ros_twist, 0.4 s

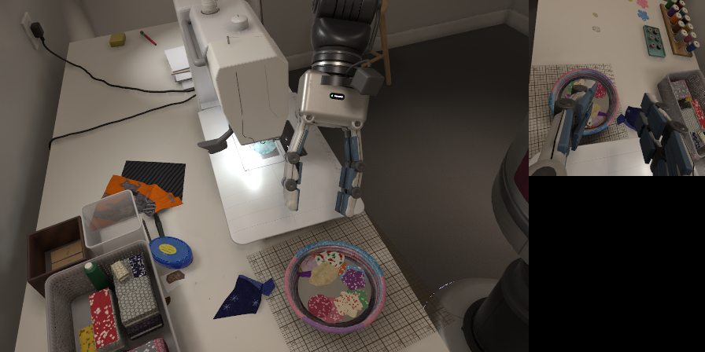R 432 -108 191, 35 60 -72, 93 -29 22, 59. Camera 563 206 582, -13 -69 -71, -96 27 -8

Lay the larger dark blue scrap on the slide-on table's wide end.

twist: {linear: {x: 0.111, y: 0.020, z: -0.082}, angular: {x: 0.07, y: 0.40, z: -1.36}}
gripper: {position: 0.037}
